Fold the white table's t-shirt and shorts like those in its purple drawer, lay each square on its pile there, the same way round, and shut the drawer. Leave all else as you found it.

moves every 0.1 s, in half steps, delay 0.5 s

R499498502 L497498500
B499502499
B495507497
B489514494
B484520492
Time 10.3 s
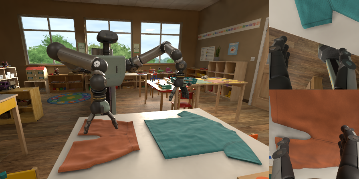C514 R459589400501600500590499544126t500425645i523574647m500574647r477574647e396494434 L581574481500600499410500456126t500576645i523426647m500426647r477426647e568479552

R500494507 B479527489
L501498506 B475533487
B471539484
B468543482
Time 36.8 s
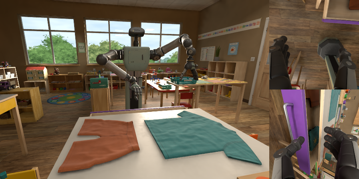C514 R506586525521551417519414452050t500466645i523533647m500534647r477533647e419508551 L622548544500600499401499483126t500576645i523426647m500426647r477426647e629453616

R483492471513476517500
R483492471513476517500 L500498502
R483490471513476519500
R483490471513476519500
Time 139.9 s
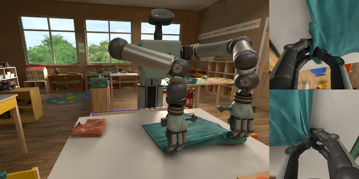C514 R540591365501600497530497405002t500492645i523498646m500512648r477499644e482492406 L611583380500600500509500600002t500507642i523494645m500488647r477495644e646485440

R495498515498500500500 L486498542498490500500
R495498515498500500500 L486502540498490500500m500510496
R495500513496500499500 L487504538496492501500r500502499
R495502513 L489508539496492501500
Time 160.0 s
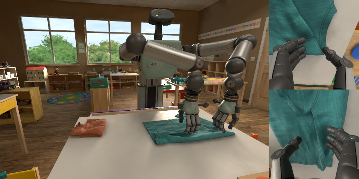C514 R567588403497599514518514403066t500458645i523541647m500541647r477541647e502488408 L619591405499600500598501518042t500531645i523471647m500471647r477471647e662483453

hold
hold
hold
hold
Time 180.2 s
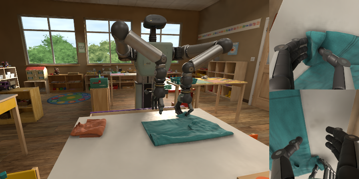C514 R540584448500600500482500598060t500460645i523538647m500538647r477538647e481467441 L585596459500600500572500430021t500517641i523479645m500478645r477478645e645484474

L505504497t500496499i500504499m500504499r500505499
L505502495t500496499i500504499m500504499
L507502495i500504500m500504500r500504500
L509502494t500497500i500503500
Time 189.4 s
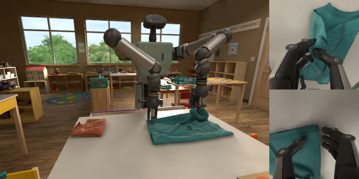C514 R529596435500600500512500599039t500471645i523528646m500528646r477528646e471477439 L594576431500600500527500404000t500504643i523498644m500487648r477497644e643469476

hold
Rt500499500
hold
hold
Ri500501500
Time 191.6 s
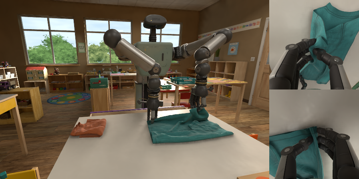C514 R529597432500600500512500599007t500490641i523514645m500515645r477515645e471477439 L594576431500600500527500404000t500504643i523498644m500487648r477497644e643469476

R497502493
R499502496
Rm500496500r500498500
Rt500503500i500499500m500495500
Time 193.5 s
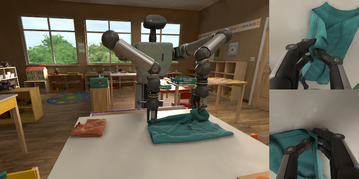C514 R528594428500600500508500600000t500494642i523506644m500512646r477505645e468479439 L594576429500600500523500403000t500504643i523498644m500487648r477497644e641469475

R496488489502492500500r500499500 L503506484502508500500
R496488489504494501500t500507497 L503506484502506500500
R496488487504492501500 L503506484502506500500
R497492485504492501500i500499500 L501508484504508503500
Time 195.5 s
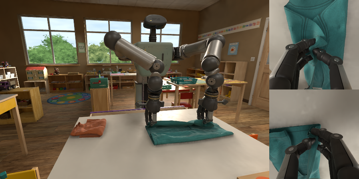C514 R525592415498599513482486597000t500495643i523502644m500512648r477502644e472480438 L596587413497599514496514401000t500504643i523498644m500487648r477497644e625481464

R498504502 L498508502502504500500
hold
hold
L502498502
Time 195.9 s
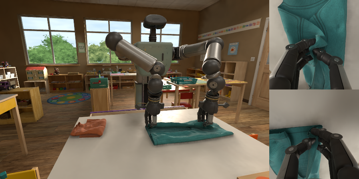C514 R525594414497599516480484597000t500495643i523502644m500512648r477502644e474481438 L596591412498599516491516402000t500504643i523498644m500487648r477497644e623485463

hold
hold
hold
L501498504
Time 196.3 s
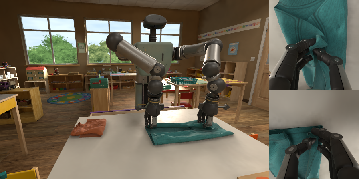C514 R525595414497599516479483596000t500495643i523502644m500512648r477502644e475482438 L596592411498599517490516402000t500504643i523498644m500487648r477497644e622486463

hold
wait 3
L499490506
R502498502 L500482508
R502496502 L500478510
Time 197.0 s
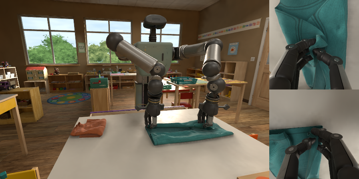C514 R525595414497599516479483596000t500495643i523502644m500512648r477502644e475482438 L596592412498599517490516402000t500504643i523498644m500487648r477497644e622486463

R499496504 L499478514
R499496504 L499478516
R500496502 L497480518
R500494502 L496480522502500502500
L497482526
R500496502 L497484526
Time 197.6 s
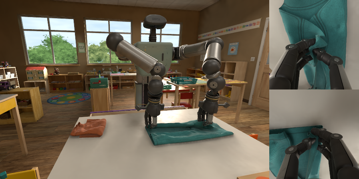C514 R525594414497599516479483596000t500495643i523502644m500512648r477502644e475481438 L596588413498599516490516402000t500504643i523498644m500487648r477497644e625483464

R500496502 L497486526
R500496502 L496490522
R500496502 L497494518
L500500512
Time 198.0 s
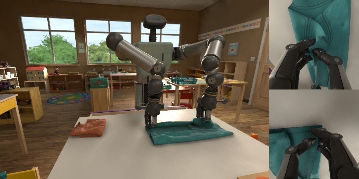C514 R525594414497599516479483596000t500495643i523502644m500512648r477502644e474481438 L595584417497598517490517402000t500504643i523498644m500487648r477497644e629480466

L501506506
R500500500 L500512502
L501516496
R498502500 L501516492
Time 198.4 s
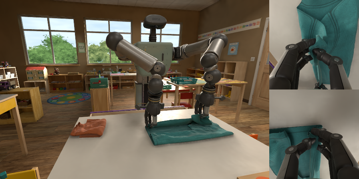C514 R525593414497599516479483596000t500495643i523502644m500512648r477502644e474481438 L594582421497598517490517402000t500504643i523498644m500487648r477497644e632478468

L501516492
L501518494
R500500500 L501518494
L499516496
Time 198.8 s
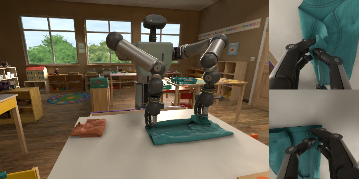C514 R525593414497599516479483596000t500495643i523502644m500512648r477502644e475481438 L595584422497598517490517402000t500504643i523498644m500487648r477497644e632480467

R498502500 L499514496
L500514498498500498500
L500512500
R500500502 L500506500
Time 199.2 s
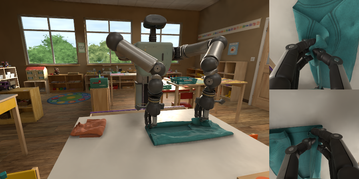C514 R525594414497599516479483596000t500495643i523502644m500512648r477502644e475481438 L595588420497598517490517402000t500504643i523498644m500487648r477497644e630483466

hold
hold
hold
hold
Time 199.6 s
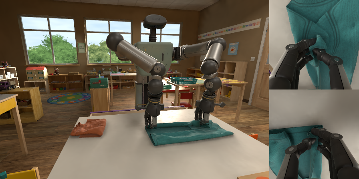C514 R525594413497599516479483596000t500495643i523502644m500512648r477502644e475482438 L595592419498599517490517402000t500504643i523498644m500487648r477497644e628485465

hold
R499498504
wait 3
R500498500t500506497i500501500m500490496r500501500 Lt500494497i500499500m500510496r500499500
Rt500499499i500506501m500495497r500505501 L500498502498500502500t500502500i500495501m500505498r500495501
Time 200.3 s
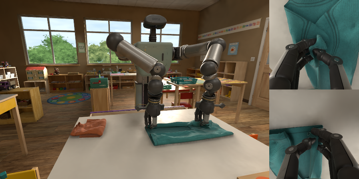C514 R525594413497599516479483596000t500495643i523502644m500512648r477502644e475482438 L595592418498599517490516402000t500504643i523498644m500487648r477497644e628485465

R500496500498500500500t500491501i500511502m500501498r500511502 L498498500t500510502i500489502m500500499r500490502
R500496500t500489502i500512502m500503499r500512502 L500498498496500499500t500512502i500489502m500498499r500489502
R500496498496500497500t500488503i500509502 L500498498t500512502
R501498496t500495501i500503501m500501500r500503501 L498496498498500500500t500507502i500498501m500500499r500498501
R501496496496500499500t500495501i500504501m500503501r500504501 L498496498496500501500t500505501i500497500m500498500r500497501
R501496496494500499500t500494500i500506500m500506500r500506500 L499496496494500501500t500506500i500494500m500494500r500494500
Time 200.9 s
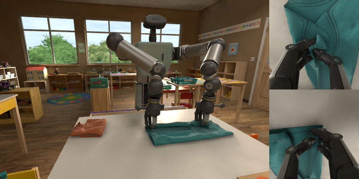C514 R525594413497599516479483596000t500494643i523505644m500512647r477505645e475482438 L595592418497599516490516402000t500505643i523495645m500487648r477495645e629485465

R501494496494500499500t500492500i500509500m500508500r500508500 L501496496494498499500t500508500i500491500m500491500r500491500
R501496496494500499500t500493500i500507500 L499496496494500499500
R501496496494500499500m500504500r500504500 L499496496494500499500
R501496494494500499500t500499500i500501500m500501500r500501500 L499496494492500499500t500501500i500499500m500499500r500499500
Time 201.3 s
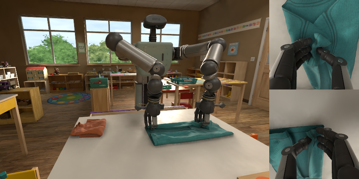C514 R525594412498599514479486597013t500484645i523514646m500515647r477515647e474481438 L595592417497599513490513401013t500517645i523486647m500486646r477486647e629485465

R501496494494500499500t500497500i500503500m500503500r500503500 L499496494492500499500t500503500i500497500m500497500r500497500
R501498494492500499500t500494500i500506500m500507500r500507500 L501496494494500499500t500506500i500494500m500494500r500494500
R501498494492500499500 L501498494494500499500t500506500i500493500m500494500r500493500
R501498494494500499500t500495500 L499498494494500499500i500495500r500495500
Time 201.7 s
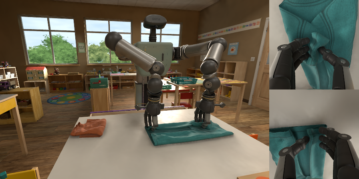C514 R525593410499600509479491597028t500476645i523522647m500522647r477522647e472480438 L595591415498600509491509401028t500524645i523478647m500478646r477478647e631484466

R501498494494500499500 L499498494494500499500
R501498494494500499500 L499498496494500499500
L500498498
L500498500
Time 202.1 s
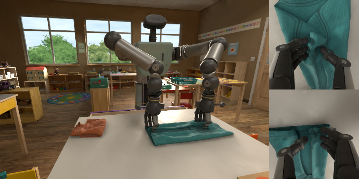C514 R526593408500600504478496598037t500472645i523527647m500527647r477527647e471480438 L595591413499600504491504401037t500528645i523473647m500473646r477473647e631484467

R500498502
hold
hold
hold
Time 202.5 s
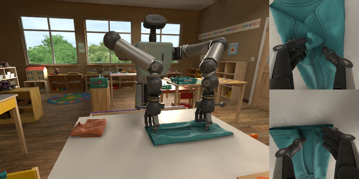C514 R526593407501600501479499598042t500470645i523529647m500529647r477529647e471480438 L595591412499600500491500400041t500530645i523471647m500472646r477471647e632483467

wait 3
R500496502500498500500t500499500i500501500m500501500r500501500 L498498498498502500500
R500494502498496502500 L498500491
R500492502 L498500487498502498500
R500492502500498500500i500501500 L498500487498504498500
R500492500500496500500 L496500487498504500500
R500490500 L496500489
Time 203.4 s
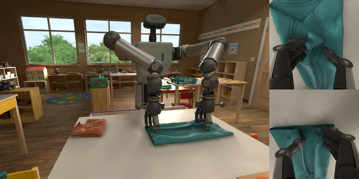C514 R526593407501600501478499598042t500469645i523529647m500529647r477529647e471480438 L595591412499600500491500400041t500530645i523471647m500471646r477471647e632483467

R500490500500492500500 L498498487498502500500
R498490498500486500500 L498498487
R499490496500482500500e502506498 L499498486
R499490496500482500500e500510498 L497498485
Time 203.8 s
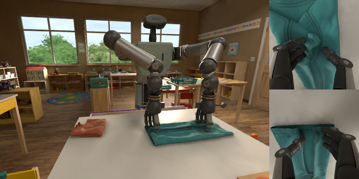C514 R526591407500600500476500597043t500469645i523530647m500530647r477530647e471479439 L594591409500600499488499401041t500530645i523471647m500471646r477471647e629484465

R497492495500484500500e502508498 L497498485
R499492494500484500500e508498500 L496498487
R499490494500480500500e510494500 L498496487
R499490494498478500500 L498496487
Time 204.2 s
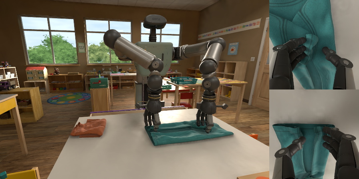C514 R526590406500600500468500595043t500469645i523530647m500530647r477530647e471478439 L594591405500600498487498401041t500530645i523471647m500471646r477471647e626485464

R497492493500478500500 L498498487
R498494491500476500500e506502499 L498498487
R498492489500476500500e505514497 L498500487
R498492489500478500500 L496500487
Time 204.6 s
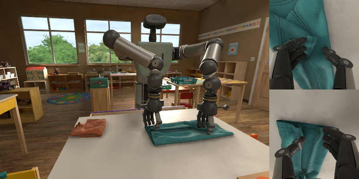C514 R526588404500600500456500590043t500469645i523530647m500530647r477530647e471477439 L593591402500600498487498401041t500530645i523471647m500471646r477471647e623485463

R498494489500478500500 L497500485
R498494489500478500500 L499500486
R500492488500478500500 L499500486
R500492488500478500500 L501498486
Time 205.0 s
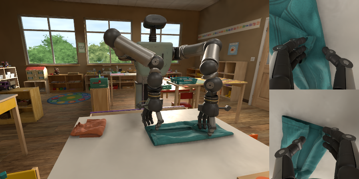C514 R525587402500600500441500581043t500469645i523530647m500530647r477530647e471477439 L593591398501600498487498401041t500530645i523471647m500471646r477471647e619487462

R498494487500476500500e511506498 L498494487
R498494487500476500500e505514497 L498490489500498500500
R500494488500478500500 L498486491500494500500
R498494487500478500500 L495482493500490500500e479514494
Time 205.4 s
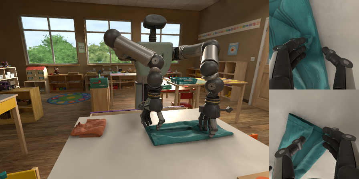C514 R525586399500600500428500570043t500469645i523530647m500530647r477530647e472476439 L592592395500600498487498401041t500530645i523471647m500471646r477471647e615488461

R500494488500478500500 L495478495500488500500
R501494486498478500500 L496476497502488500500
R501494486498478500500e511508498 L494470497502488500500
R498494487500478500500e511516496 L494470499502488500500
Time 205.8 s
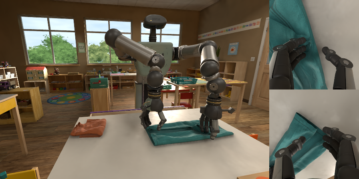C514 R524585395500600500416500554043t500469645i523530647m500530647r477530647e473477439 L591590391501600499489499401041t500530645i523471647m500471646r477471647e611489460

R499498494e507514497 L496482501
R500498500500496500500 L499494504
hold
hold
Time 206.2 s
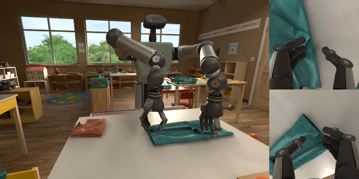C514 R524584392500600499409500541043t500469645i523530647m500530647r477530647e475477439 L591586389500600499497500400041t500530645i523471647m500471646r477471647e608489459

R500498502
hold
hold
L501498506
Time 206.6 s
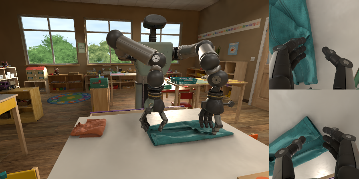C514 R524584391500600500406500533043t500469645i523530647m500530647r477530647e475478438 L590583389500600500501500400041t500530645i523471647m500471646r477471647e606488459

hold
hold
hold
R499498506500496500500t500498500i500502500m500502500r500502500 L495496517500490500500t500503500i500497500m500497500r500497500
R497498507500492500500 L488492532500480500500
